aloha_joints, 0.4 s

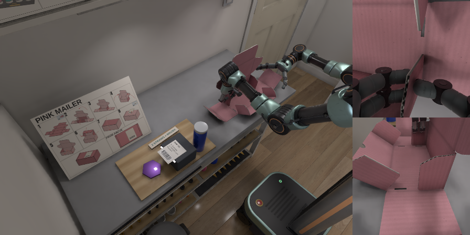R joints 18 19 65 84 -89 -10, 525 -178 72, 9 91 -40, 99 -7 7, 126, tips 0 -96 130, 12 98 132, -12 98 132. L joints 28 -8 74 11 -97 -87, 575 106 50, 6 -31 -95, 5 95 -30, 0, tips 0 11 129, 12 -6 131, -12 -7 131. Torso joints 775. Base. Camera 74 888 913, 50 -42 -76, -63 -77 0
[0.485, -0.135, 1.295, 0.190, -1.701, -1.520, 0.00, 0.000, 0.011, 0.129, 0.012, -0.006, 0.131, -0.012, -0.007, 0.131, 0.317, 0.324, 1.143, 1.462, -1.560, -0.177, 1.00, 0.000, -0.096, 0.130, 0.012, 0.098, 0.132, -0.012, 0.098, 0.132, 0.775, 0.000, 0.000, 0.000]

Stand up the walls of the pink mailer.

[0.485, -0.132, 1.283, 0.198, -1.694, -1.521, 0.00, 0.000, 0.007, 0.128, 0.012, 0.003, 0.124, -0.012, -0.001, 0.128, 0.310, 0.283, 1.136, 1.433, -1.531, -0.211, 1.00, 0.000, -0.102, 0.126, 0.012, 0.102, 0.129, -0.012, 0.102, 0.129, 0.775, 0.000, 0.000, 0.000]
